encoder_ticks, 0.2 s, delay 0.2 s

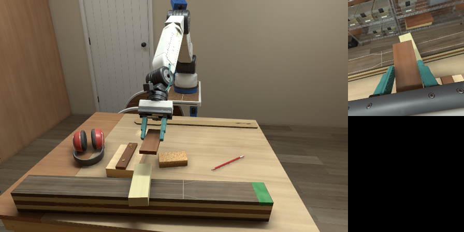R joints 95 47 75 -147 -8 -36, 177 -931 176, 1 -78 -62, -100 -2 1, 49. Camera 306 -1501 508, -10 91 -41, 99 11 1
3126,2578,2902,370,1956,1633,49

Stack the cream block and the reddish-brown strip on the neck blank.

3126,2738,2606,283,1790,1692,39
